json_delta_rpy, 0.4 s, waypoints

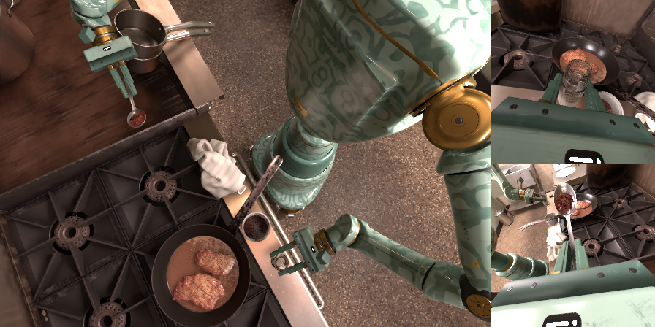R 527 -226 1206, 8 87 -48, 100 -9 0, 10. L 395 333 1044, 92 -7 -39, -7 -100 1, 42. Camera 451 241 1907, -13 -22 -97, -87 48 1

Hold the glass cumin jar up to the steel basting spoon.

{"right": {"position": {"x": -0.7, "y": -1.6, "z": 2.2}, "rotation": {"roll": -1.1, "pitch": 0.0, "yaw": 0.0}, "grip": 0.00}, "left": {"position": {"x": -5.4, "y": -45.9, "z": 80.3}, "rotation": {"roll": 0.4, "pitch": -0.3, "yaw": -1.1}, "grip": 0.28}}
